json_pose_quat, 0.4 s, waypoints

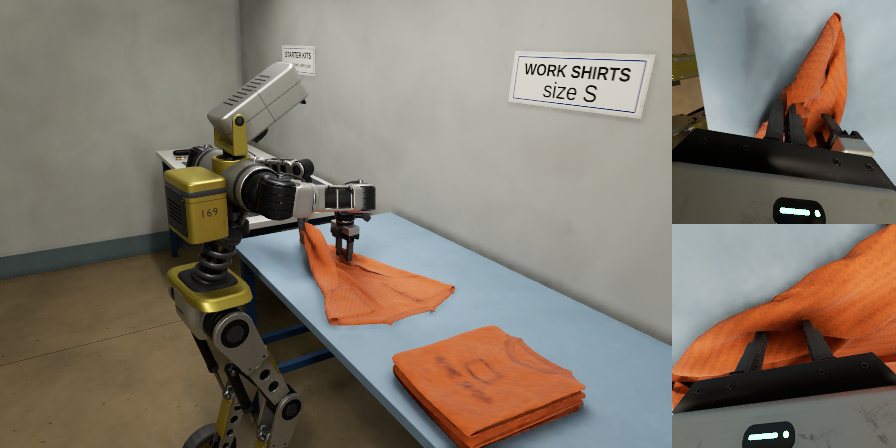R 480 42 20, -1 -1 -100, -4 -100 1, 50. L 370 142 122, 0 0 -100, 99 -13 0, 4. Base. Camera -541 -1208 724, 58 74 -34, 79 -61 2
{"right": {"position": [0.480, 0.042, 0.020], "rotation": [0.003, 1.000, -0.018, -0.002], "gripper": 0.050}, "left": {"position": [0.370, 0.142, 0.122], "rotation": [0.001, 0.752, 0.660, 0.001], "gripper": 0.004}, "base": [0.000, 0.000, 0.000]}

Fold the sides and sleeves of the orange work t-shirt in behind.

{"right": {"position": [0.480, 0.042, 0.016], "rotation": [0.003, 1.000, -0.017, -0.003]}, "left": {"position": [0.365, 0.143, 0.119], "rotation": [0.001, 0.747, 0.665, 0.001], "gripper": 0.000}}
